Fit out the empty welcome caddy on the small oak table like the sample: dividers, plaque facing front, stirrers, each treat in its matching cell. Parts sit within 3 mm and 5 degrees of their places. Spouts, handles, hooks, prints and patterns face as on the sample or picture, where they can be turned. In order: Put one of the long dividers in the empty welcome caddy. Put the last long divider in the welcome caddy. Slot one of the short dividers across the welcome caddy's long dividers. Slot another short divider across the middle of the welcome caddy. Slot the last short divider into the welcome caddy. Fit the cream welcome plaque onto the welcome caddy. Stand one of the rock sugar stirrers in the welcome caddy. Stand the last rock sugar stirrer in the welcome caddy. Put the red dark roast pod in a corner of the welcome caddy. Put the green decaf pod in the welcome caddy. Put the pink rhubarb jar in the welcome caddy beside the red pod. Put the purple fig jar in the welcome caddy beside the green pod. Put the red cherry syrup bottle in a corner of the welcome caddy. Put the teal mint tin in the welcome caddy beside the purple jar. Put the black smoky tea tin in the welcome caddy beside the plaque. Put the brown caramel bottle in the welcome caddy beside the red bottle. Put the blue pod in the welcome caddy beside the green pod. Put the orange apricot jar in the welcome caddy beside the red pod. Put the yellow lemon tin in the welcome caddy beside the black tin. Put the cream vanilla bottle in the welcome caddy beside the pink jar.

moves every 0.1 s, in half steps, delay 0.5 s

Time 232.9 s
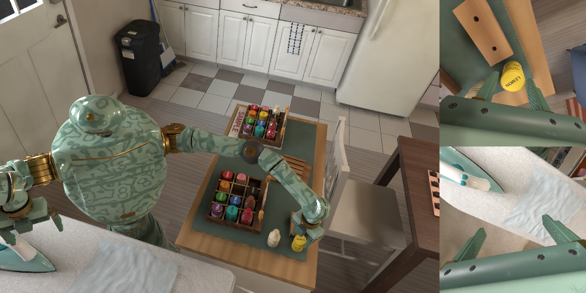C545 R383709364500600501592500539110e316681368 L595775401500600501558501419049e542701447

L500500500500500500496
hold
L499500501500500500496
hold
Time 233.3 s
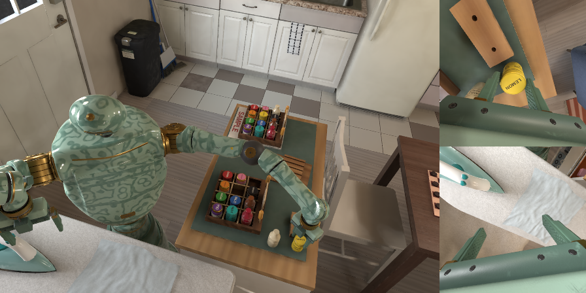C545 R383709364500600501592500539110e316681368 L595776401500600501558501419045e542702447

hold
L500490500
L499476501
L494454506500496500500
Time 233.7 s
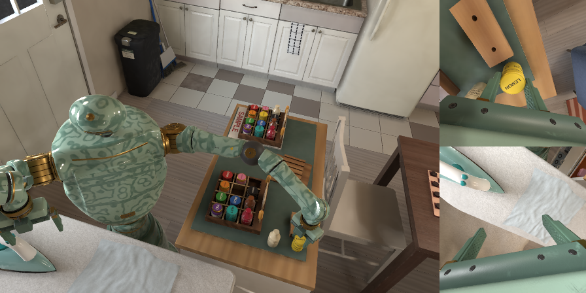C545 R383709364500600501592500539110e316681368 L595776401500600501558501419044e542702447

L489438514500490500500
L474430531500482500500
L457430548501472501500e503440589
L443432564501460501500e503450612
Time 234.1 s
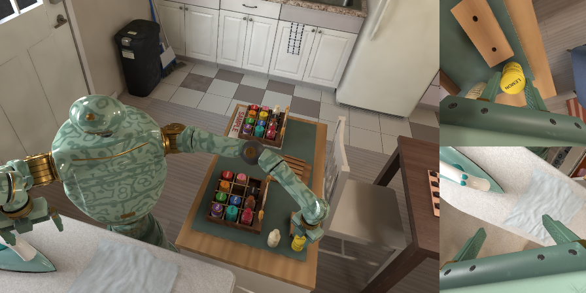C545 R383709364500600501592500539110e316681368 L595774401500600501558501419044e542700447

L433436574501452501500
L427440580501450501500
L426444581501450501500
L427452580501450501500
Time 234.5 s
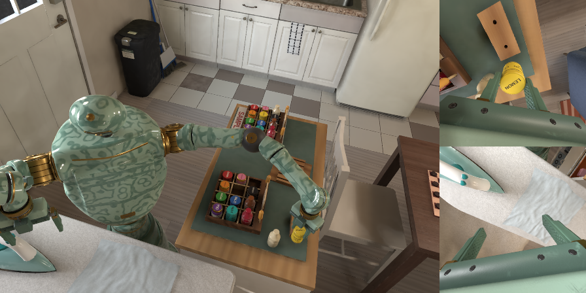C545 R383709364500600501592500539110e316681368 L589760407500600501569500427044e543689460

L426460578503448503500e462466590
L423476581503446503500e448450581
L420492587501444501500e434442579
L421512588501444501500
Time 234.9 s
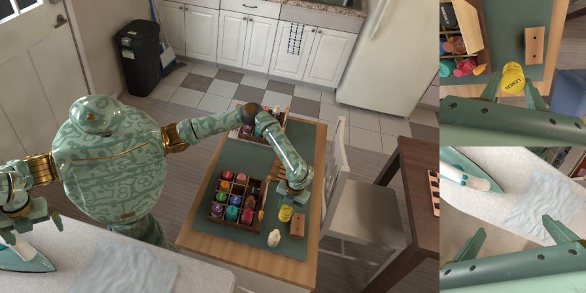C545 R383709364500600501592500539110e316681368 L575748422501600500590499455044e541683486

L423530587500446503500
L430548580500450503500
L436562571501454501500
L447566557501462501500
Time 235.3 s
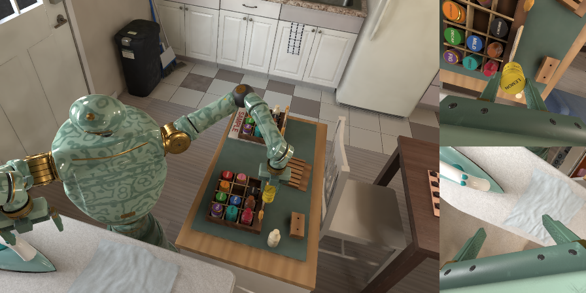C545 R383709364500600501592500539110e316681368 L558742438501600500600499492044e530674505

L461562543501472501500
L479546527501484501500
L490530513500492500500
L497514503
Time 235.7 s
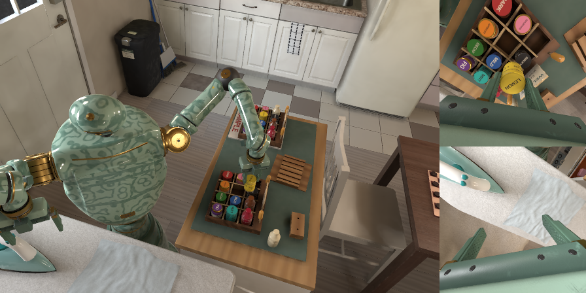C545 R383709364500600501592500539110e316681368 L543752455501600500596499529044e517667516

hold
L500498500
hold
hold
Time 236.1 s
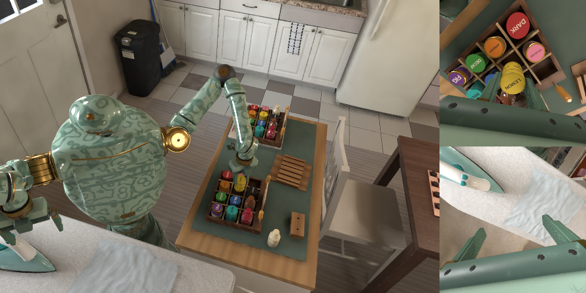C545 R383709364500600501592500539110e316681368 L537762461500600500591500542044e515668518

L499502501
L499506501
L499518501501502501500
L500532500
L500542500500500500500
L500542500e524526496
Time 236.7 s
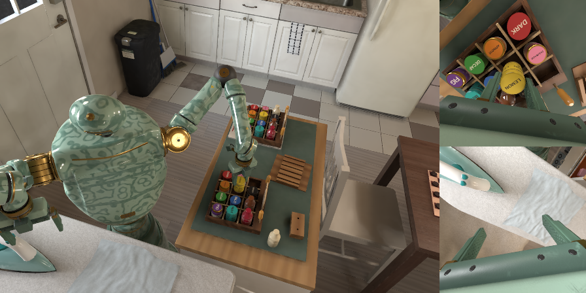C545 R383709364500600501592500539110e316681368 L537763461500600500590500543044e516668518

L500532500
L500520500
hold
hold
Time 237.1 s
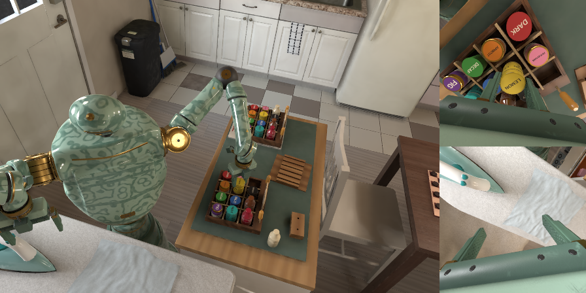C545 R383709364500600501592500539110e316681368 L537768461500600501591500542044e520670516

hold
L500500500500500500510
L500500500500500500507
hold
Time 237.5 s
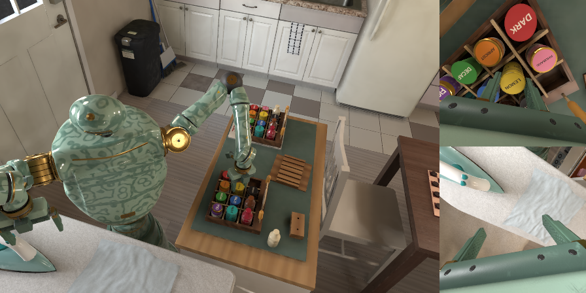C545 R383709364500600501592500539110e316681368 L537774461500600501591500542044e522674516

hold
hold
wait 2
L500492500
L500480500
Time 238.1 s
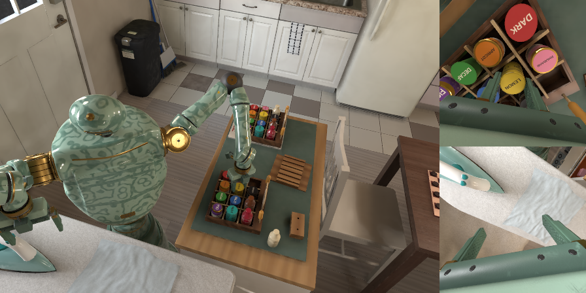C545 R383709364500600501592500539110e316681368 L537774461500600501591500542051e523674516

L504464490
L512452477
L525446456
L535444438500500500496
L543448421
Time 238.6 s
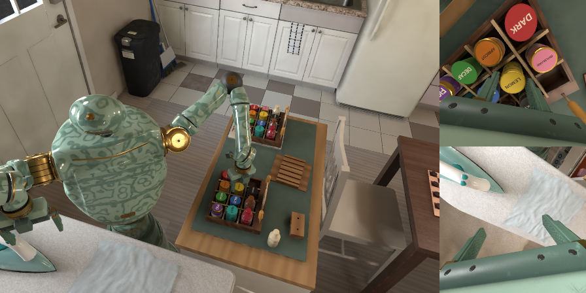C545 R383709364500600501592500539110e316681368 L537772461500600501591500542051e522673516

L549452413499500501496
L552464407
L553476406499500499496
L553492403
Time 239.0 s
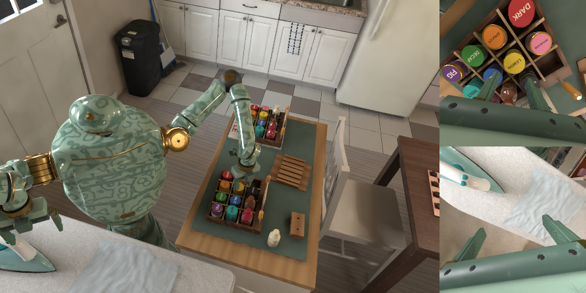C545 R383709364500600501592500539110e316681368 L542762453500600501591499542048e523670512

L555504402499500499496
L555516404
L552522407
L543526421
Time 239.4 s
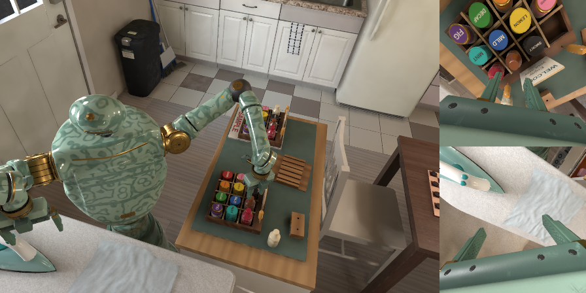C545 R383709364500600501592500539110e316681368 L553754433500600501591500542040e533674498

L533528440497502497500
L522524462
L513518482
L506510494
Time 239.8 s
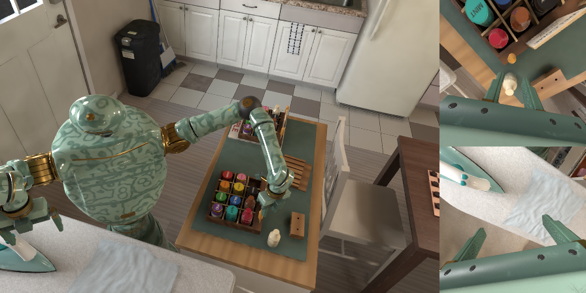C545 R383709364500600501592500539110e316681368 L565756413499600502591500542036e540679477

hold
hold
L500504503
L500510503500500500496
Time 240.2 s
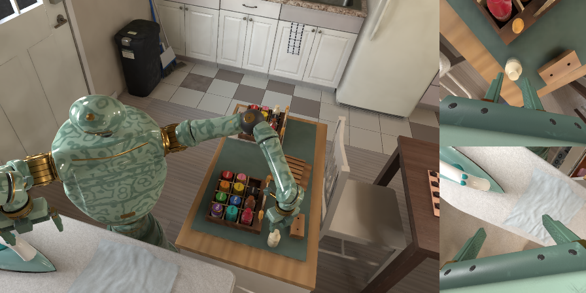C545 R383709364500600501592500539110e316681368 L570761404500600501591500542036e541681465

L499520504
L501528504500498500496
L500526503
L500520503
